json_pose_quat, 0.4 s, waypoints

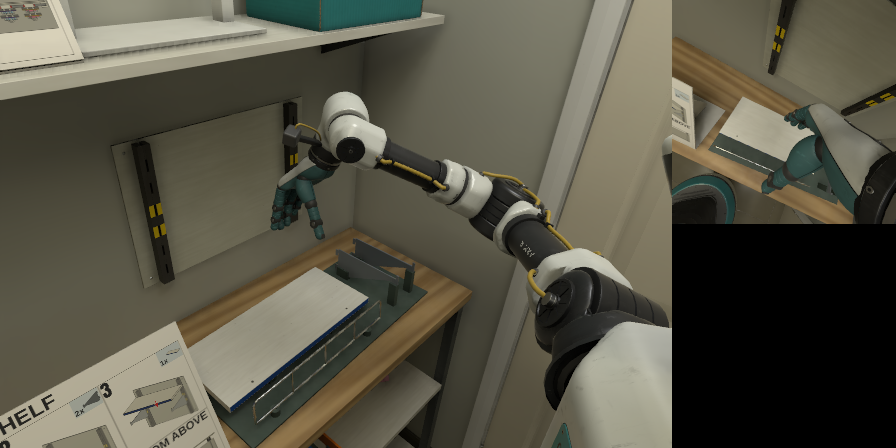R 425 -470 364, -11 34 -94, 84 -47 -27, 96, tips 15 -12 123, 21 106 124, 4 106 125, -13 107 122, -28 104 102. Base. Camera 215 230 830, 16 -83 -53, -98 -22 4
{"arm": {"position": [0.425, -0.470, 0.364], "rotation": [0.176, -0.857, -0.482, -0.037], "gripper": 0.096, "thumb": [0.015, -0.012, 0.123], "index": [0.021, 0.106, 0.124], "middle": [0.004, 0.106, 0.125], "ring": [-0.013, 0.107, 0.122], "little": [-0.028, 0.104, 0.102]}, "base": [0.000, 0.000, 0.000]}

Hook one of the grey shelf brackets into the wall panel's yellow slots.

{"arm": {"position": [0.431, -0.467, 0.310], "rotation": [0.199, -0.882, -0.426, -0.039]}}
